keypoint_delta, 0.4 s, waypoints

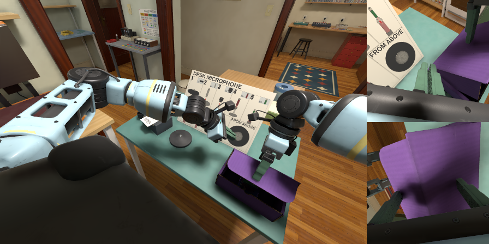R 243 405 242, -20 95 -25, 57 32 75, 107. L 190 417 377, 75 66 5, -10 19 -98, 4. Base. Head 37 42. Camera 1379, 0 67 74, 100 0 0

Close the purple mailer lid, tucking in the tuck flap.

R499500500503503504498499498 L514497517489510487493509495 B500500500 E499500
